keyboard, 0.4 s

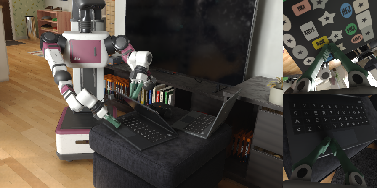R -95 619 1275, 72 69 6, 18 -11 -98, 0. L -23 488 1311, -24 85 -46, 58 -26 -77, 0. Camera 1047, 1 34 94, 100 -4 0

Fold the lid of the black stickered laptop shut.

R> a1 r12 s3 L> a31 f45 s22 k5 q2 j2
